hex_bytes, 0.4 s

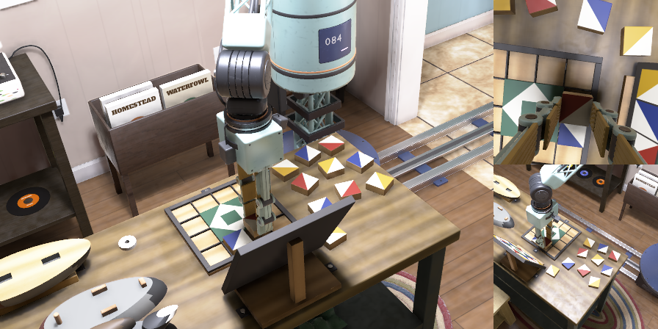R -57 875 956, -1 100 0, 49 0 -87, 47. Camera 944, -6 61 79, 100 9 0

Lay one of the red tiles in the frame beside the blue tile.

7F97F89017EE815801C44
